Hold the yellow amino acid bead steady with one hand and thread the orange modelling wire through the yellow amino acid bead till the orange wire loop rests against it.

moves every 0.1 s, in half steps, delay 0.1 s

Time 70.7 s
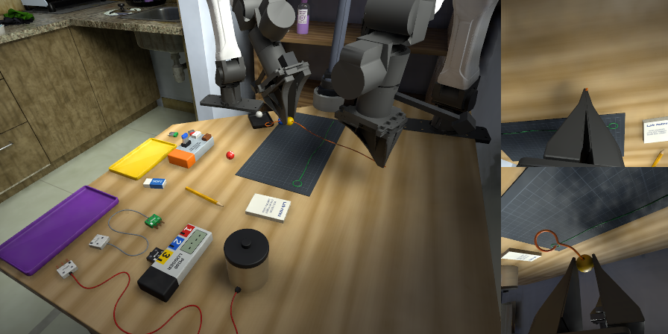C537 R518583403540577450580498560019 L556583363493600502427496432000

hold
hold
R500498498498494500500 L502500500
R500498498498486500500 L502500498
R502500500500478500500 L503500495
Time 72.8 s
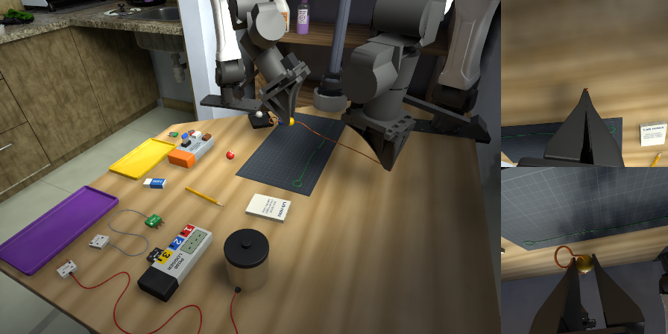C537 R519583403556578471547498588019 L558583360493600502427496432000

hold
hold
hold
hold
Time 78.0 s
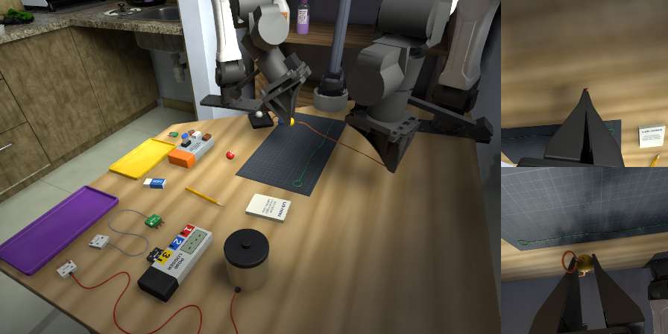C537 R519582404556580478538499592019 L559583359493600503427497432000

hold
hold
hold
hold
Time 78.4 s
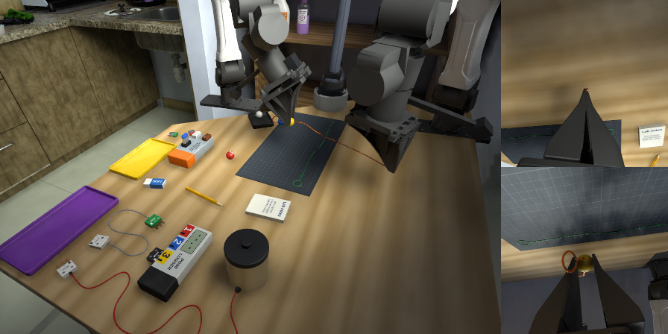C537 R519582404556580478538499592019 L559583359493600503427497432000

hold
hold
hold
hold
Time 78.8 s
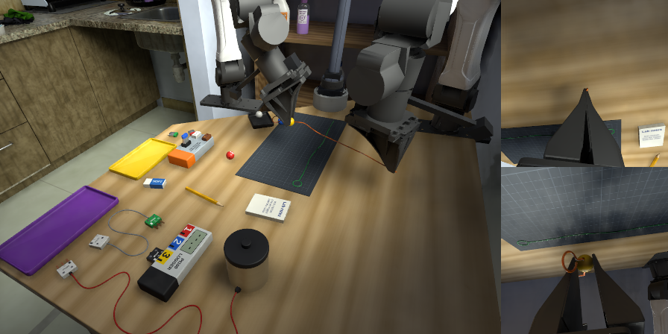C537 R519582404556580478538499592019 L559583359493600503427497432000

hold
hold
hold
hold
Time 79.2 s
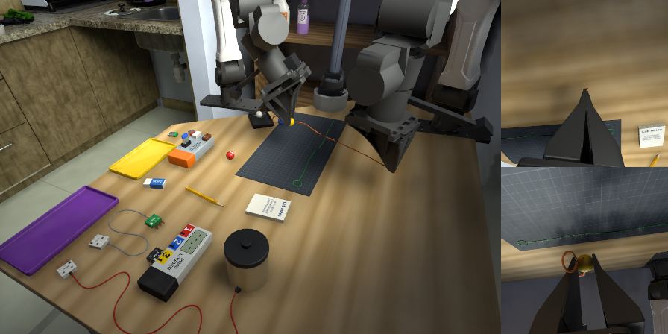C537 R519582404556580478538499592019 L559583359493600503427497432000

hold
hold
hold
hold
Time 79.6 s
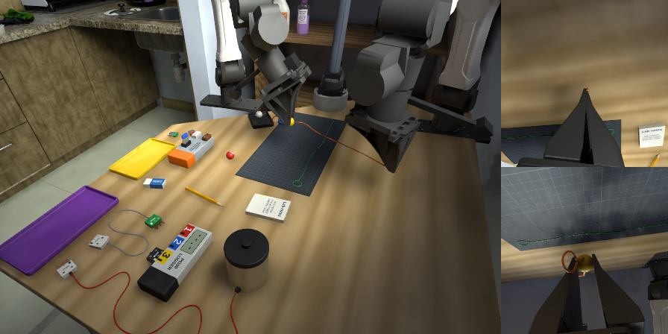C537 R519582404556580478538499592019 L559583359493600503427496432000

hold
hold
hold
hold
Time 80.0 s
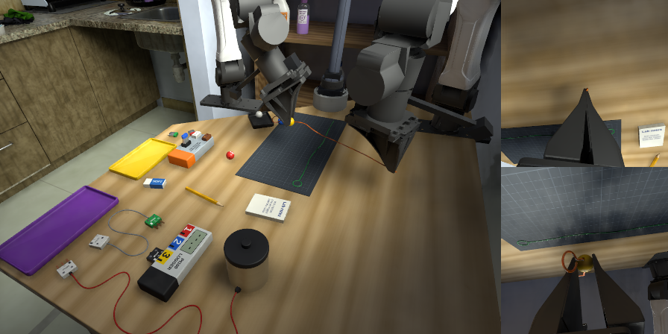C537 R519582404556580478538499592019 L559583359493600503427496432000

hold
hold
hold
hold
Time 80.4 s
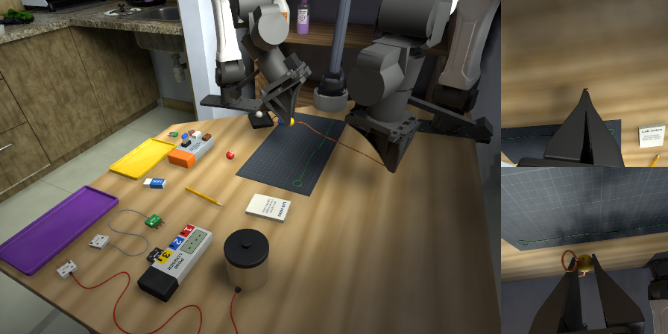C537 R519582404556580478538498592019 L559583359493600503427496432000

hold
hold
hold
hold
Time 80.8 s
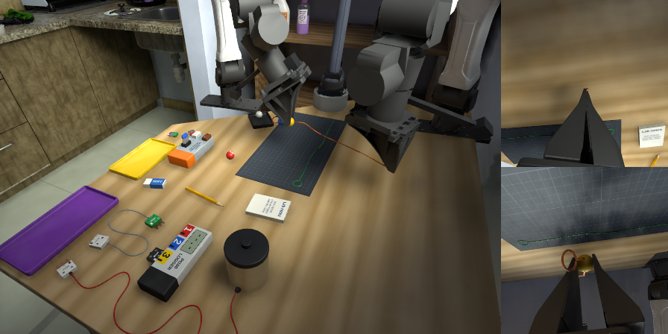C537 R519582404556580478538499592019 L559583359493600503427496432000

hold
R502500500500494500500 L500500498
R500500502502490502500
R500500502501486504500 L503500496
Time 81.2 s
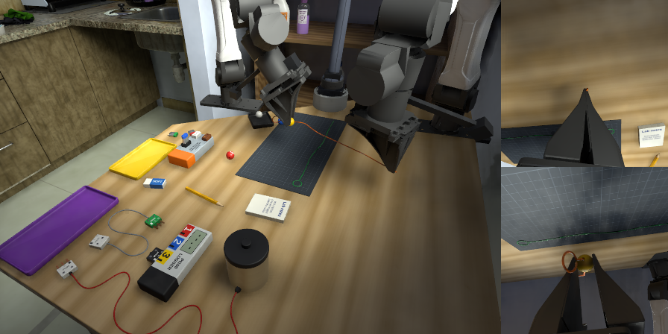C537 R519582403556580479537499593019 L559583359493600503427496432000

R502500502503482507500 L505500495
R502500502503480507500 L505500495
R501502504503480507500 L505500495
R501502504503482507500
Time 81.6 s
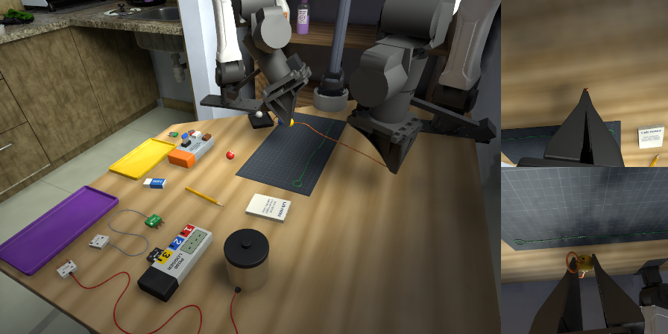C537 R519582403555582485528499596019 L560583358493600503427497432000

R501502506503486505500 L503498496
R499502506504490503500
hold
R500500508504498501500
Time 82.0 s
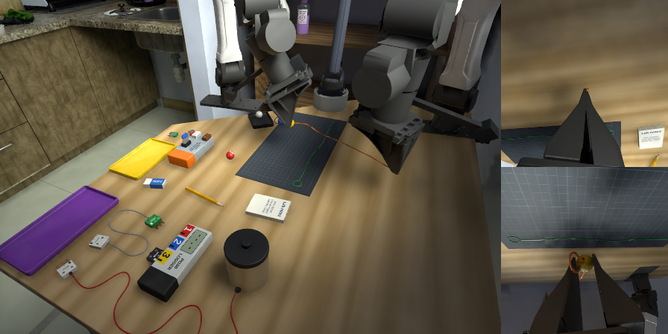C537 R519583403553584490519500598019 L561583358493600503427497432000

R500500508
hold
hold
hold
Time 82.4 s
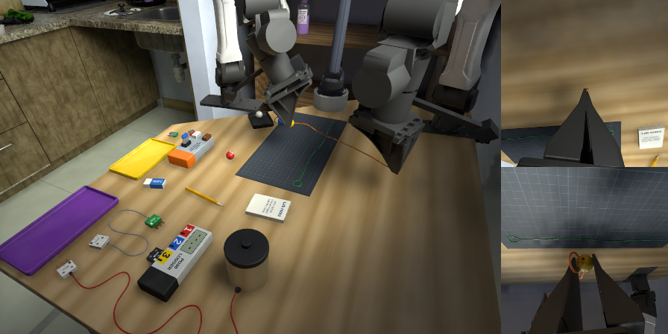C537 R519583403553584490518500598019 L561583358493600503427497432000

hold
hold
hold
hold
